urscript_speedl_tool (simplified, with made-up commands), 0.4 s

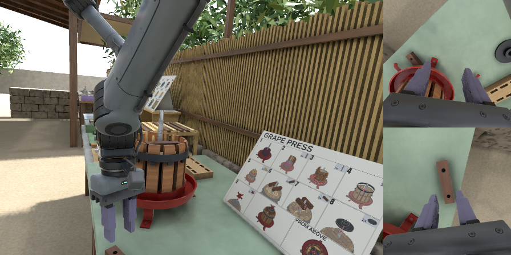R -123 301 410, 8 99 -7, -67 0 -74, 34. L -254 184 840, 0 100 0, 38 0 93, 60. Base. Camera 396, 2 18 98, 100 -9 0

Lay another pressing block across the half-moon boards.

right: speedl(in_tool([-0.026, -0.004, 0.023, 0.00, 0.00, 0.00]), a=5)
right: rq_move(129)
left: speedl(in_tool([0.000, 0.000, 0.000, 0.00, 0.00, 0.00]), a=5)
left: rq_move(93)
set_base([0.000, 0.000, 0.000])
